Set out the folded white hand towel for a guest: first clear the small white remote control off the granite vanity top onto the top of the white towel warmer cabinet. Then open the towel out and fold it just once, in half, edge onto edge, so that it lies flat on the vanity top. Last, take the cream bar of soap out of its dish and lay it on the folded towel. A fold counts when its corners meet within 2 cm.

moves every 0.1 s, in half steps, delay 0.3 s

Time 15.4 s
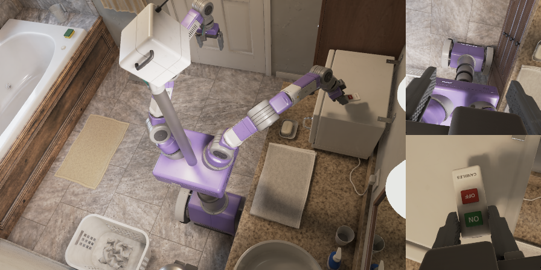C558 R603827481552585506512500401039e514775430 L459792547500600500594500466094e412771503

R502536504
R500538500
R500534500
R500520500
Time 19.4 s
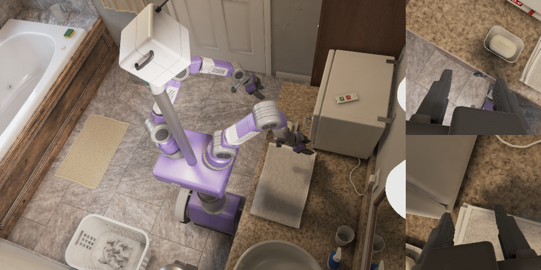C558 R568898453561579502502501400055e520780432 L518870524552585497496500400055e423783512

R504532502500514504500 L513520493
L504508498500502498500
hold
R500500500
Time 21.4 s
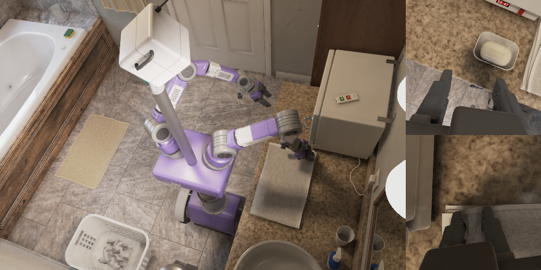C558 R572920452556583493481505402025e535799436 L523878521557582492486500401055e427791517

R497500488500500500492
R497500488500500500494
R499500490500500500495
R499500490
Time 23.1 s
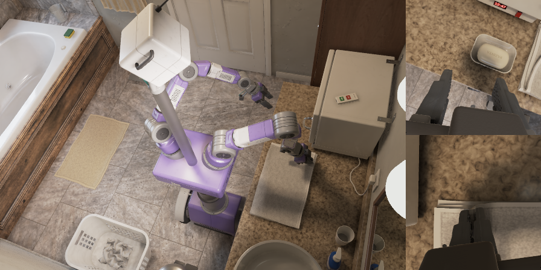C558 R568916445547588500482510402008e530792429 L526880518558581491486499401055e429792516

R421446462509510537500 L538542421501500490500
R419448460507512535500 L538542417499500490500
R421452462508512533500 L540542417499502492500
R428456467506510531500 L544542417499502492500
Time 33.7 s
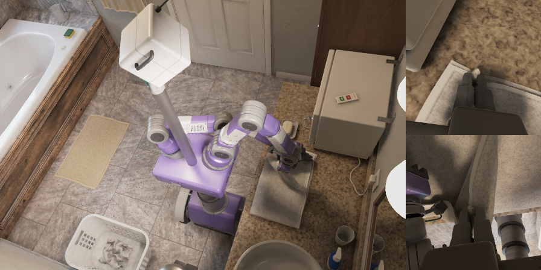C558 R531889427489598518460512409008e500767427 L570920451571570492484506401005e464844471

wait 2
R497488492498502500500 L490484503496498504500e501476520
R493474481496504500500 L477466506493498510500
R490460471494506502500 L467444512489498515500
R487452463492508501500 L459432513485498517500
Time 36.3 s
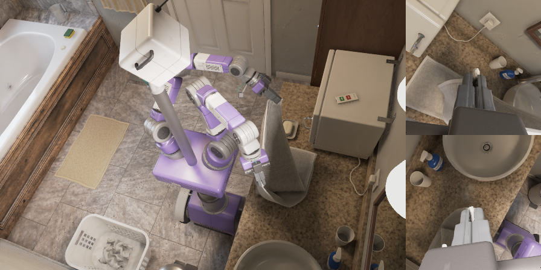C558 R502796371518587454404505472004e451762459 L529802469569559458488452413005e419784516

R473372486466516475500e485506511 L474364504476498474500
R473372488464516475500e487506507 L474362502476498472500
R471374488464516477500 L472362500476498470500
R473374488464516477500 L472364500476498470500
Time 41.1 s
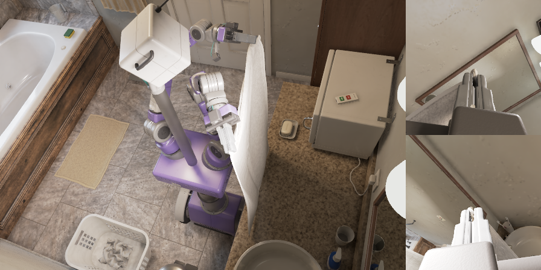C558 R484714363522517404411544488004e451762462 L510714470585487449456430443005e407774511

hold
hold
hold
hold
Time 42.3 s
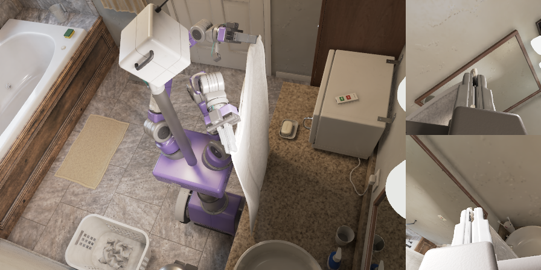C558 R486714362524516404412545486004e452762461 L511714470585485450455430444005e408774510

R626514471503478488500 L600512479487494489500
R594514481503480488500 L571512485487494489500
R557514488503482490500 L541512493488494493500
R524522496512490499500 L516520499500500506500
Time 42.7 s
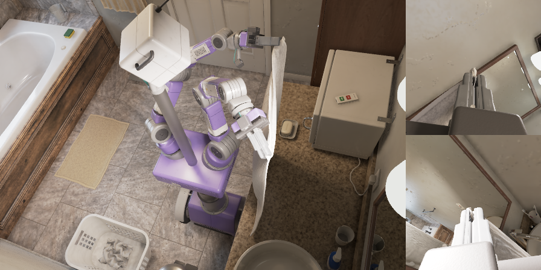C558 R512715357538516409418552475004e459759453 L533715465586475455452428449005e425778502

R504534500521498508500 L500532500512508521500
R498560500525502512500 L494556502516510529500e497502512
R490584499527504514500 L490580503518510531500
R469594506527506512500 L473596508518510529500
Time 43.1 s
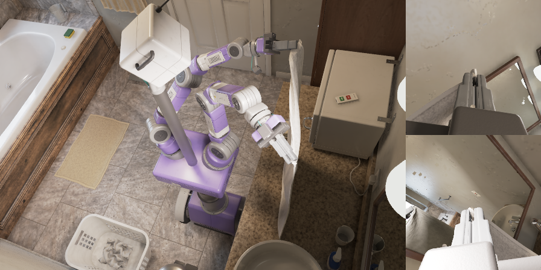C558 R526719354549518415424558469004e462758447 L544719462586470459452427452005e434782496

R447598512525506512500e471506534 L455600513518510529500
R429600515525506514500 L437602515518510531500
R421602516527506514500 L423602516518510533500
R413602516533510516500 L414604518515510537500
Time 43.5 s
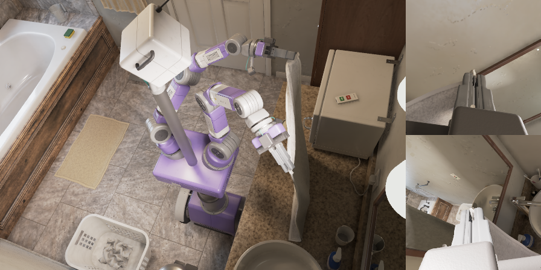C558 R524735354544539419419555482004e461758448 L541735463587495451464424445005e430782503

R402602519537516519500 L410604517513508541500
R400602521537520519500 L412604518511508543500e437498533
R398602521537520519500 L418606518511508543500e450504528
R398606521537520521500 L431610517511508543500
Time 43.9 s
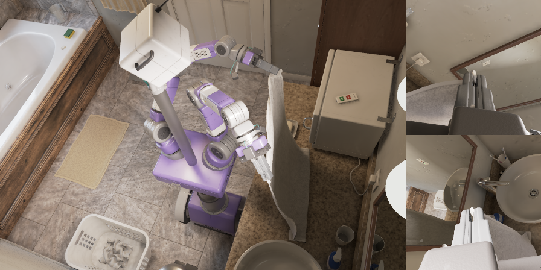C558 R506758358535559428413549497004e452761455 L526757466581522446479424438005e414781515

R402612519537520521500 L441614512511508545500
R419616516537520521500 L455620509511508545500
R437620513535520521500e503494484 L471626506509508543500e515516511
R457620511529512520500e500494478 L486634505503504536500e521526520
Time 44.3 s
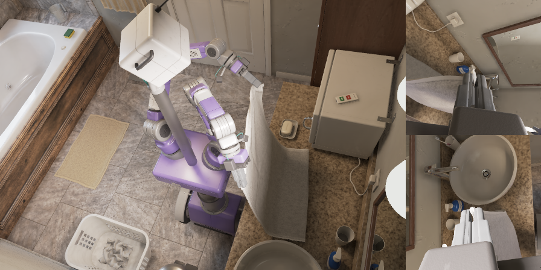C558 R484781363517581444408534521004e448762459 L508780470567549444498426433005e403781522

R469618510523504518500 L492638501500500528500e518532523
R477612508519502517500 L496636502498500522500
R486606505517502517500 L498630502496500522500
R494604502517502517500 L500628502496500522500
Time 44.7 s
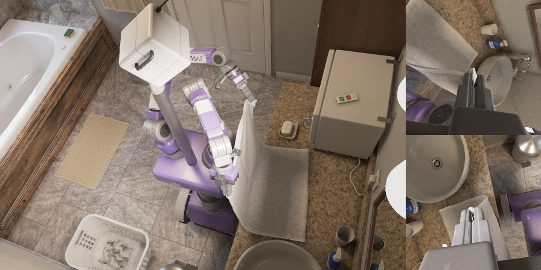C558 R470807366498594465409513538004e448762457 L502808471546569445517432429005e404784525

R498602500519502515500 L500628500496498522500e537546519
R500594500519500515500 L500618500496498522500e541548515
R502584502517500515500 L498606502496500522500e541546509
R502568502517500517500 L500590502496500522500e540542505
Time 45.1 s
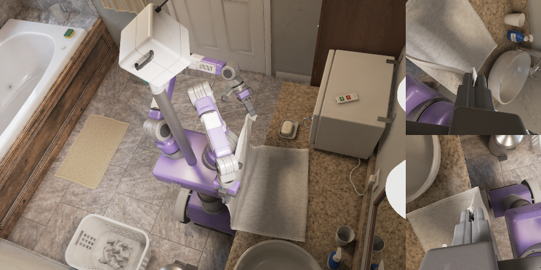C558 R466832367486597478409496540004e455759450 L501837472534574443528434430005e410792529

R500552502517502517500 L500574502496498522500e538536499
R500536500517502515500 L500552500498498524500e534528495
R500524498517500513500 L500530500498500522500e531520492
R500512498511500509500 L500512502499500512500
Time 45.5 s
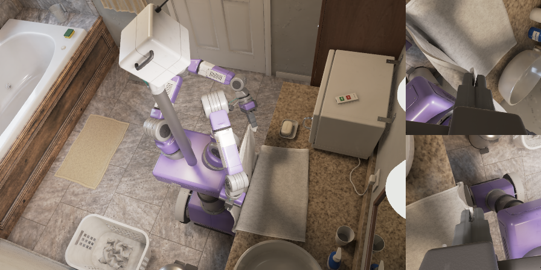C558 R466850367474596492410479539004e468758436 L501861472522577440539437433005e419803532

R500504500504500504500 L500502502500500504500
hold
hold
hold
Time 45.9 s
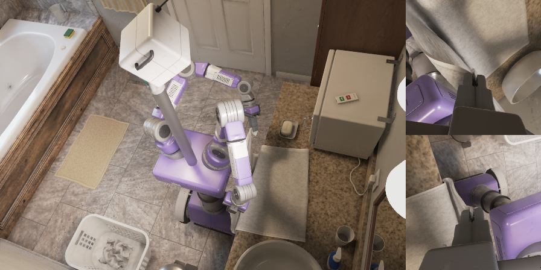C558 R467857367465593503413466537004e480760427 L501869472511578439548442434005e425808531

hold
L500500500
hold
hold
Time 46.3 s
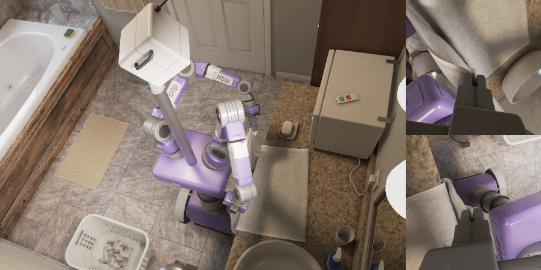C558 R466857368464593503413466537004e480760427 L501869472511578439548442434005e425808531

hold
hold
hold
hold
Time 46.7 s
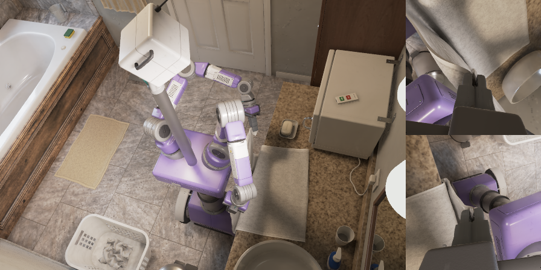C558 R466857368464593503413466537004e480760427 L501869472511578439548442434005e425808531

hold
hold
hold
hold
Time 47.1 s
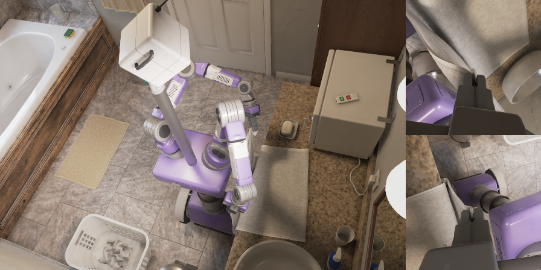C558 R466857368464593503413466537004e480760427 L501869472511578439548442434005e425808531

hold
hold
hold
hold
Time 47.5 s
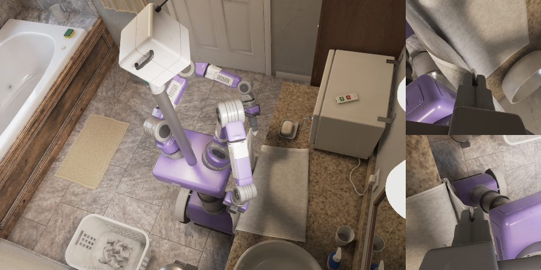C558 R466857368464593503413466537004e480760427 L501869472511578439548442434005e425808531

hold
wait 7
R524498496502504506500 L522502498498496496500
R549498492501506512500 L544506495497494490500
R569498487501508518500 L565510493495492488500
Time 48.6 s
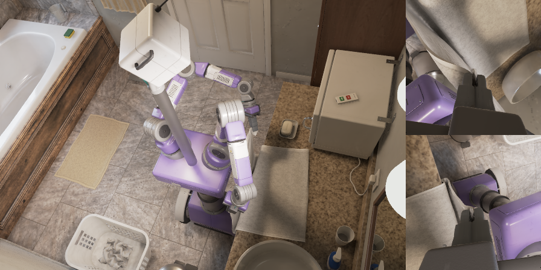C558 R466857368464593503413466537004e480760427 L501869472511578439548442434005e425808531

R581498486501512520500 L575512491495490486500
R583504484499512518500 L575516491495488484500
R580512482493510514500 L571518489497488484500
R578520482488508505500 L567522489497490484500
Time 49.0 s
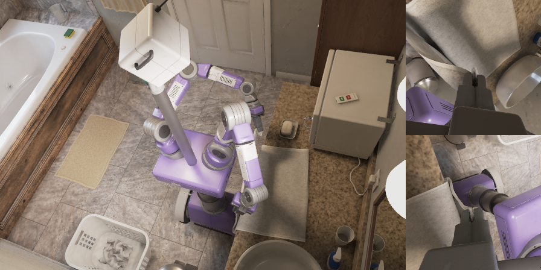C558 R475856366457590505418459540004e487762424 L509870470518576437546438437005e429811530

R576528480482504501500 L563526489497490486500
R574536477478502496500 L559528486497490488500
R572542475475502492500 L555532486499490488500e527538484
R568546477473502488500 L551536486499490488500
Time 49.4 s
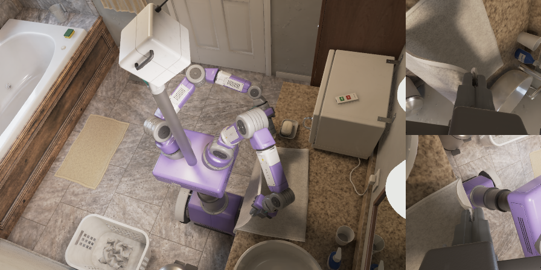C558 R495859362450586503426455549004e503770419 L527875467532571437543430443005e438819525

R566550479473502484500 L549538488499490490500
R562554478473502480500 L547540487501492490500
R556558478474500476500 L543544487501492490500
R552564480474500472500 L539548487501492490500
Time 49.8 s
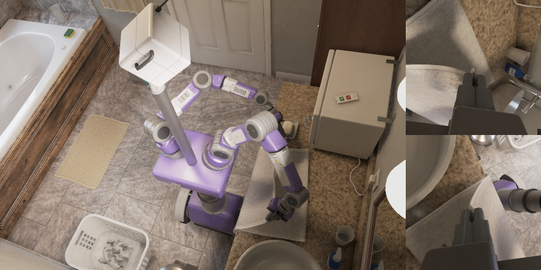C558 R511869357455588488424469557004e510774419 L538882464542567439541426447005e445827520

R547566481472500470500 L537550489503492490500
R545570483472500466500 L535552489505492492500
R543570483475500462500 L531552490505492492500
R535564487477502458500 L523546492503494492500
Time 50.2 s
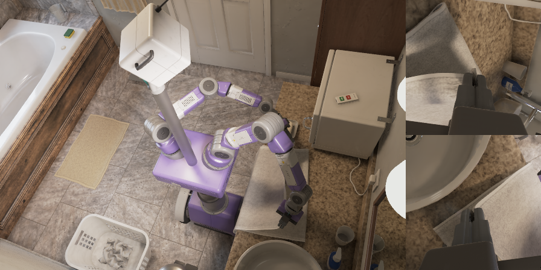C558 R523883353471591470421495561004e516779419 L548893461550564442539423449005e450835515

R527558490481502456500 L514542495502496494500
R519556491481500453500 L508540497504498496500
R515556491482500447500e519542457 L506540498506498496500
R515556491484502445500 L504538498
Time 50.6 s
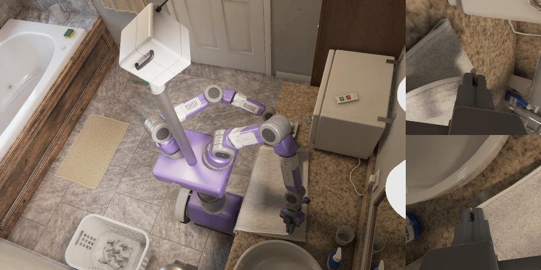C558 R531896350493589456424524561004e521784419 L553902459556563446537423448005e453840510

R514556495484502445500 L504538500504498498500
R510550495486502449500 L504536500504498496500
R508540495487500457500 L502530500504498496500
R506522496492500475500 L500514500
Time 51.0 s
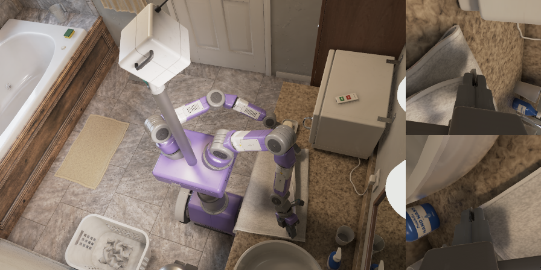C558 R534909348524580445440557557004e526793411 L555911458558564449536424446005e454846507

L500504500
R502498498
hold
hold
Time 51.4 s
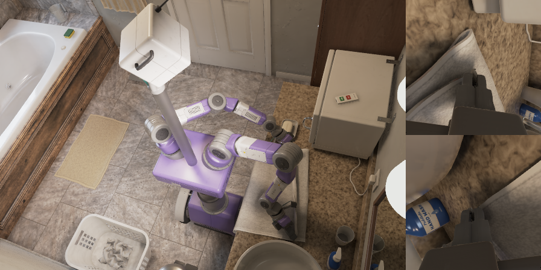C558 R536917348545565439460576552004e531810402 L555917458560564452536425445005e455849506

hold
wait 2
R498488500503500510500 L496486502500502500500
R494472502508498525500 L492472503498504502500
R488458505513496537500 L488458505498508502500
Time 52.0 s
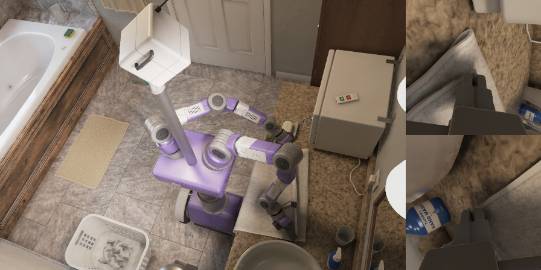C558 R536917348546565439461576551004e531810402 L555917458560564452536425445005e455849505

R483448507517494547500 L484446505496510502500
R482440505520494556500 L484440505496508502500
R479436507522494558500 L484436505496508502500
R477432508520492556500 L480432505496510502500
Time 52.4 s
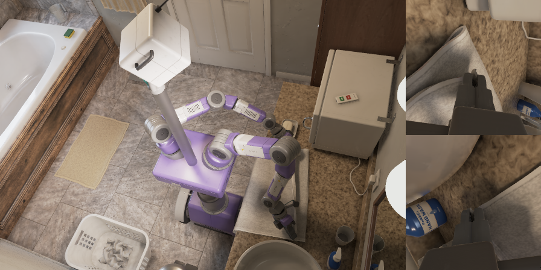C558 R534911349532577445445563555004e525793408 L553910459557564449535425444005e453843509

R473426508518492549500 L477426506496512502500e480472529
R467414510515494539500 L471416508496512500500
R461400513514492529500 L465402511498514498500
R453384517513492519500 L457384513500516498500
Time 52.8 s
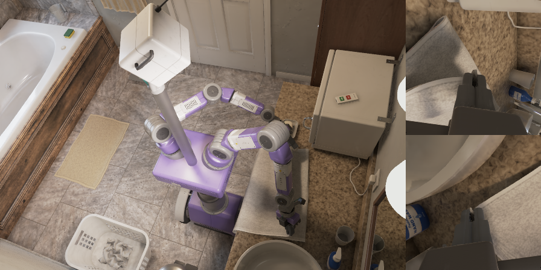C558 R530899350504590457425532558004e517782413 L550898459553563444533424444005e451837513

R447374516511492513500 L453370515500516496500
R447368518508492507500 L451364514499516492500
R449364516504492502500 L453364513499514490500e450444528
R451364516498494500500 L457362513501510486500e452446523
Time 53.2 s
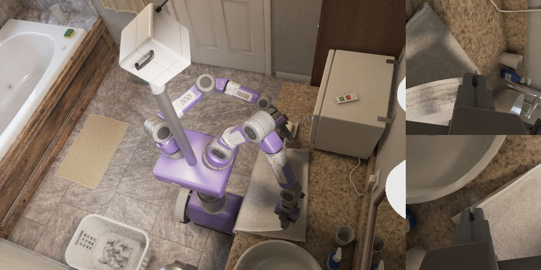C558 R522877353486593466418509556004e503770419 L543877462548563439527423442005e444826520

R453364515492494495500 L459360513501508484500
R455362511487494491500e407484569 L461360511501508482500
R457360511485496489500e415494570 L461360509501506480500
R461362511483496489500 L463360509502504478500
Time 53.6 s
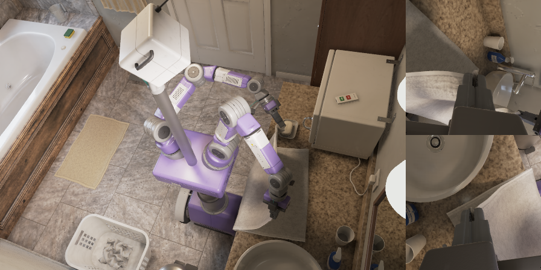C558 R512848356487594467415506552004e481760431 L533848465547559435516421440005e434812526

R461362511481496487500 L465360509500504478500
R461360511477496486500 L467360510498502476500
R461360511471496488500 L469360508498500476500e464468497
R465360509467498488500 L471360508496498474500
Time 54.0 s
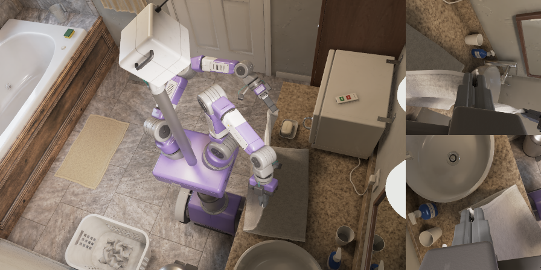C558 R503818359496590457414519547004e462758446 L524818467553553434502421439005e423800527

R467360510465500487500 L473362508492496471500
R469360510461500489500 L475360506490496469500
R471360508457500489500 L475360506490494469500
R471366508457502489500 L477366506490494469500e485480487
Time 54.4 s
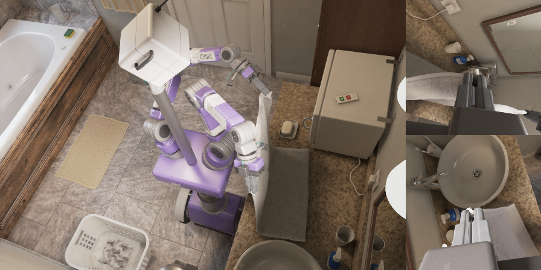C558 R494787362506579439416537540004e450761456 L517787469562542433488421440005e415791526

R473372508461502489500 L479372507490494471500e493484487
R477388506465500489500 L484388505492494473500
R482408505471500492500 L486406503494496477500
R484430503476500494500 L488430503493498483500
